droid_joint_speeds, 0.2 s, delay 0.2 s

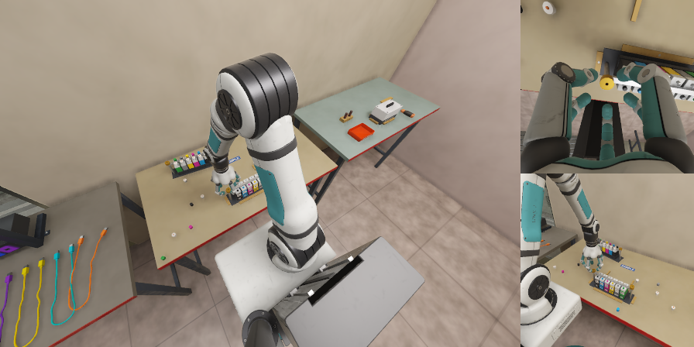R joints -7 20 129 -1 31 142, 456 50 135, 0 -1 -100, -70 -72 1, 54, tips 0 -35 147, 34 -11 147, 21 28 146, -20 28 147, -34 -11 146. Torso joints 785. Base. Camera 3 149 861, 49 -31 -82, -53 -85 0

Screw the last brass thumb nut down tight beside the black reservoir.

[0.00, 0.00, 0.00, 0.00, 0.00, 0.00, 0.66, 0.000, 0.000, 0.000, 0.000, 0.000, 0.000, 0.000, 0.000, 0.000, 0.000, 0.000, 0.000, 0.000, 0.000, 0.000, 0.000, 0.000, 0.000, 0.00]
